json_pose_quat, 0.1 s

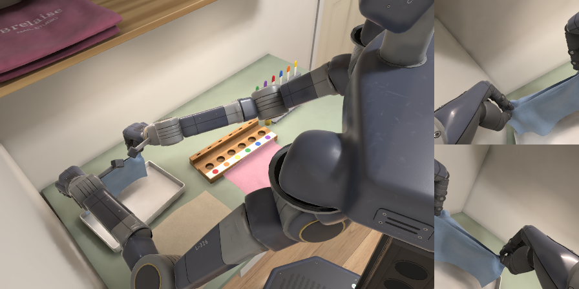R 697 43 149, 35 3 -94, 92 -17 34, 0, tips 14 38 124, 21 49 125, 2 46 125, -12 47 122, -28 49 109. L 731 229 148, 32 -15 -94, -93 16 -34, 0, tips 13 -41 122, 22 -48 125, 5 -52 126, -12 -47 122, -28 -49 109. Base. Camera 25 518 895, 41 -58 -70, -86 -51 -8
{"right": {"position": [0.697, 0.043, 0.149], "rotation": [0.104, 0.749, 0.637, 0.147], "gripper": 0.000, "thumb": [0.014, 0.038, 0.124], "index": [0.021, 0.049, 0.125], "middle": [0.002, 0.046, 0.125], "ring": [-0.012, 0.047, 0.122], "little": [-0.028, 0.049, 0.109]}, "left": {"position": [0.731, 0.229, 0.148], "rotation": [0.077, -0.626, 0.759, -0.160], "gripper": 0.000, "thumb": [0.013, -0.041, 0.122], "index": [0.022, -0.048, 0.125], "middle": [0.005, -0.052, 0.126], "ring": [-0.012, -0.047, 0.122], "little": [-0.028, -0.049, 0.109]}, "base": [0.000, 0.000, 0.000]}

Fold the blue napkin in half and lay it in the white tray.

{"right": {"position": [0.697, 0.041, 0.148], "rotation": [0.104, 0.750, 0.637, 0.144], "thumb": [0.019, 0.072, 0.106], "index": [0.019, 0.028, 0.115], "middle": [0.005, 0.038, 0.120]}, "left": {"position": [0.732, 0.231, 0.148], "rotation": [0.078, -0.627, 0.759, -0.160], "thumb": [0.019, -0.068, 0.108], "index": [0.019, -0.029, 0.115], "middle": [0.005, -0.040, 0.120], "ring": [-0.012, -0.048, 0.122]}}
